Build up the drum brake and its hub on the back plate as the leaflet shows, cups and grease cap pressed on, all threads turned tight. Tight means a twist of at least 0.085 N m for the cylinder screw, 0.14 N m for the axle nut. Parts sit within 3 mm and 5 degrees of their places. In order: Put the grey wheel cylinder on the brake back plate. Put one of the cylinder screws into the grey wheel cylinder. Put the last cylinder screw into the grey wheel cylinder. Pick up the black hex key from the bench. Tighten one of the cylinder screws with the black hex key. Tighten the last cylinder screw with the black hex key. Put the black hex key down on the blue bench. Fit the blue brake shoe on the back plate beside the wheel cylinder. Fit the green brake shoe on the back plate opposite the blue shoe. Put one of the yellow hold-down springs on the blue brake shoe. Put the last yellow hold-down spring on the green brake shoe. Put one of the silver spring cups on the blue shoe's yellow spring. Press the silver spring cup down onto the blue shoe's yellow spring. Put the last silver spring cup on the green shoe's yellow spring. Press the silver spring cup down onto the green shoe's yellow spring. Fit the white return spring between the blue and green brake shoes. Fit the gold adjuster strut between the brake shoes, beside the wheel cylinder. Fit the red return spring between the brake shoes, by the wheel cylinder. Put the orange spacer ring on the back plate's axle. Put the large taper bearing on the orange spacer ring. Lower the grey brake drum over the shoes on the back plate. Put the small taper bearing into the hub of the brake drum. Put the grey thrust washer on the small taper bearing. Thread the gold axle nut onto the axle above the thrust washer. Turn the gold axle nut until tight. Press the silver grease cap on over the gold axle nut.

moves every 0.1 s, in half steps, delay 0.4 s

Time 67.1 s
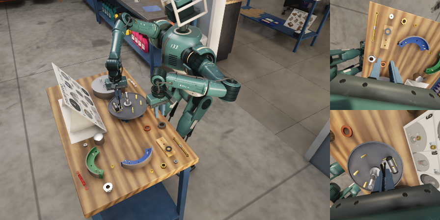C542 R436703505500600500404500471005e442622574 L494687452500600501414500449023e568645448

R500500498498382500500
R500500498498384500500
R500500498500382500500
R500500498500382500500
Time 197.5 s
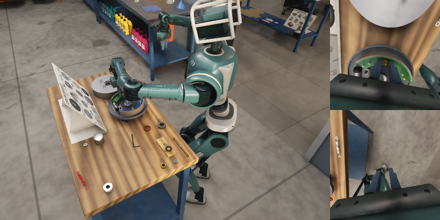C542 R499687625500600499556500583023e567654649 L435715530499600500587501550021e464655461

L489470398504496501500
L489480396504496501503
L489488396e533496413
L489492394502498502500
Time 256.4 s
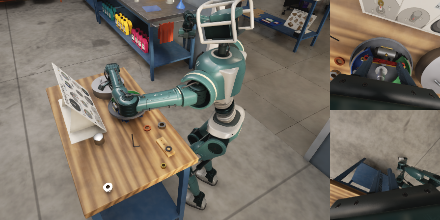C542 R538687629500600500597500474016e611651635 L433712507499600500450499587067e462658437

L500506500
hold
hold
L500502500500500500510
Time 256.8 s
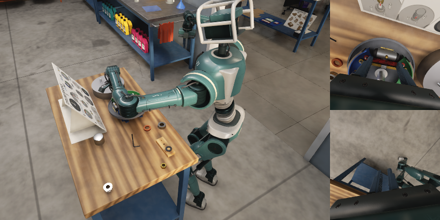C542 R538687629500600500597500474016e611651635 L433716507499600500450499587067e462659438

L500502500500500500505
hold
hold
L500488500
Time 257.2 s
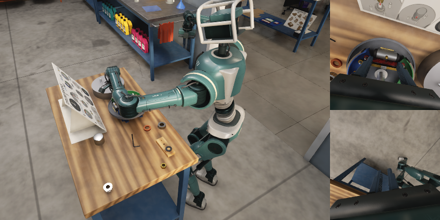C542 R538687629500600500597500474016e611651635 L433716507499600500450499587067e462659438

L502468500500502500500
L511446502500504500496e502472500
L525430506500508500500
L545428512500510500497
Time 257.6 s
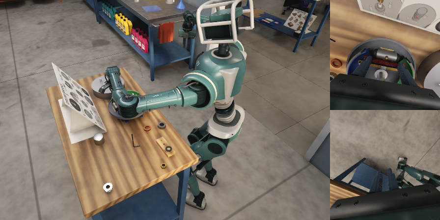C542 R538687629500600500597500474016e611651635 L433717507499600500450500587072e462660438

L562436515500512500500
L572450517498512498496
L581456520498512498500
L585466521500512498500
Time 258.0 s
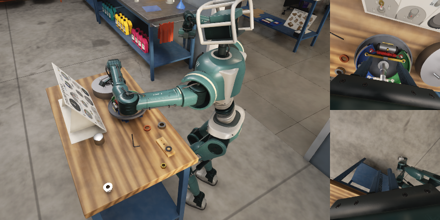C542 R538687629500600500597500474016e610652635 L437704508499600500454499589065e462655437

L583474521500510498500
L572480517500508498496
L554486515500506500500
L534492508500504500500
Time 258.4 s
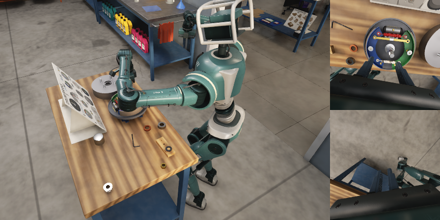C542 R538687629500600500597500474016e610652635 L453694512499600500462500592061e462651438

L515498503
L502500502
hold
hold
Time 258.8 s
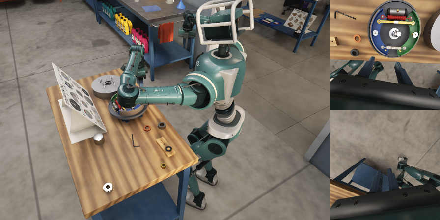C542 R538687629500600500597500474016e610652635 L467690516499600500467500594057e462648442

B498501505
B494503518
B489505536
B485508552
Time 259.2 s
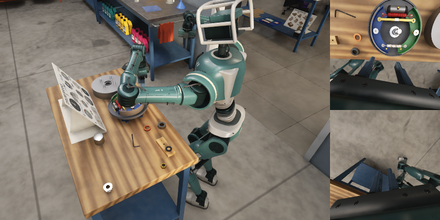C542 R538687629500600500597500474016e610652635 L467690516499600500467500595057e462648442

B482509560
B482509560
B484508552
B488506539
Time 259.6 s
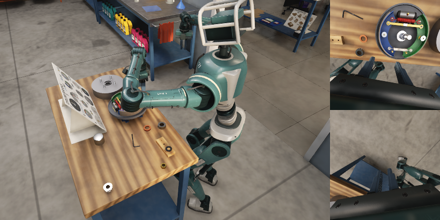C542 R531687624500600500598500481016e605652634 L469690505500600499461500592057e467648434

B493503522
hold
hold
hold
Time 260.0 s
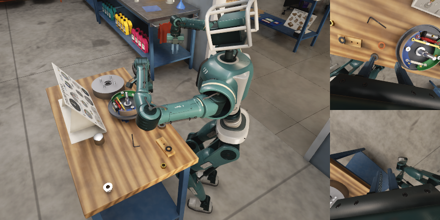C542 R516687607500600500600500498016e587652630 L475690480500600500446500584057e485648409

hold
hold
hold
L500504500
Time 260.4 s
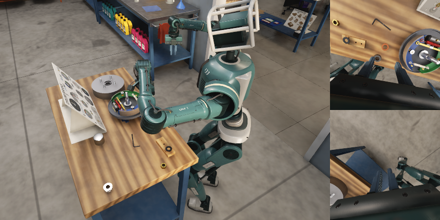C542 R515687605500600500600500500016e583652629 L476690477500600500444500583057e490648404

L500526500
L500554500
L500582500
L500598500
L500604500
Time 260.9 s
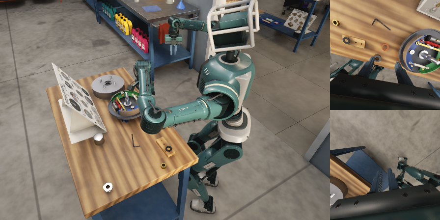C542 R515687605500600500600500500016e583652629 L476690477500600500444500583057e490648404

L500602500502500500500
L500582500e502530498
L500558500
L500530500
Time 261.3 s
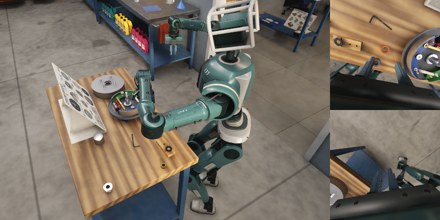C542 R515687605500600500600500500016e583652629 L476706477500600499444500583057e489655404

L500510500
hold
hold
hold
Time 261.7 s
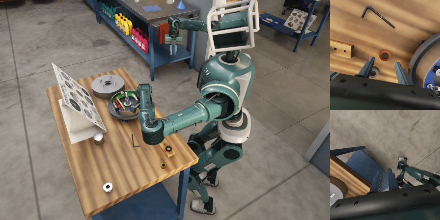C542 R515687605500600500600500500016e583652629 L476723477500600500444500583057e490662403

hold
L500522500
L498544500500498500500
L500552500
L500542500
L500524500
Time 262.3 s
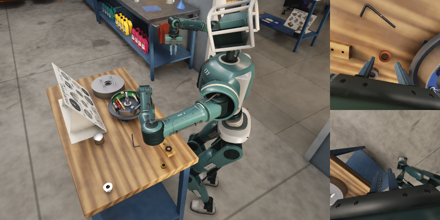C542 R515687605500600500600500500016e583652629 L476725477500600500444500583057e490663403

L500508500
hold
L500500500
L500500500500500500460
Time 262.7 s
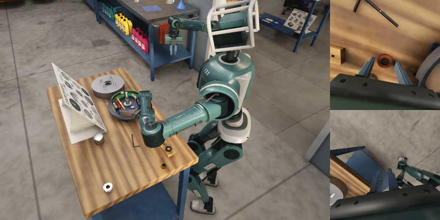C542 R515687605500600500600500500016e583652629 L476734477500600500443500582057e490667404

L500500500500500500460
L500500500500500500460
L500500500500500500460
L500500500500500500490
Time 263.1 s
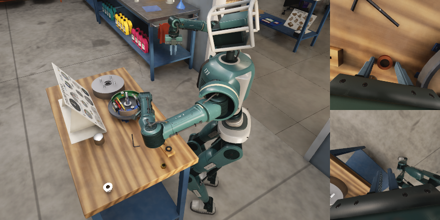C542 R515687605500600500600500500016e583652629 L476735477500600500443500582057e490668404

L500500500500500500490
L500500500500500500490
hold
hold
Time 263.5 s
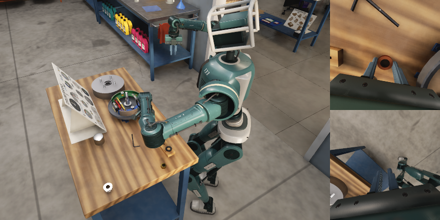C542 R515687605500600500600500500016e583652629 L476735477500600500443500582041e490668404

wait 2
L500472500
L498440500500502500500
L492412503e496454501
L485400509500504500500
L471402522
L454412537500502498500
L443430557498504498500
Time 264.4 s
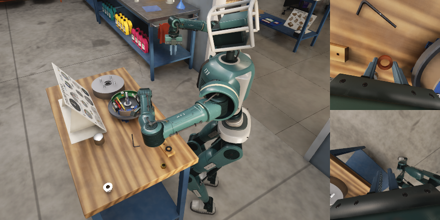C542 R515687605500600500600500500016e583652629 L475727477500600500444500583041e490666404

L438448574
L438462583500504502500
L435466589
L435470589502504502500
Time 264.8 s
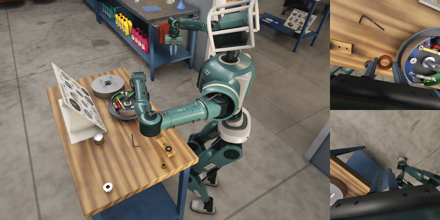C542 R515687605500600500600500500016e583652629 L468706483501600500446500584041e487656408

L440478584500504502500e494482603
L451494568e500488587
L466506547
L482508522
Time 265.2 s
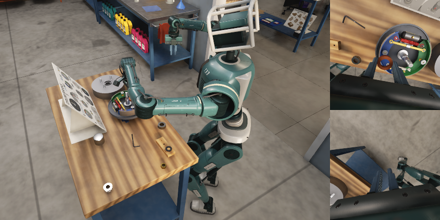C542 R515687605500600500600500500016e583652629 L454698501501600500448501585041e481652429

L493506505
hold
hold
L500500500
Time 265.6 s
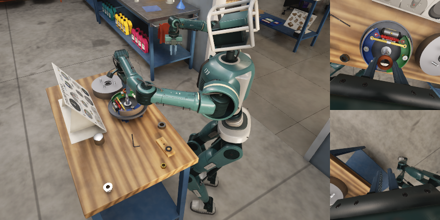C542 R515687605500600500600500500016e583652629 L445697514501600499449501586041e480650447

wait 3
L500504498500502502500
L500508498
L500514498
L500516500
L500520500
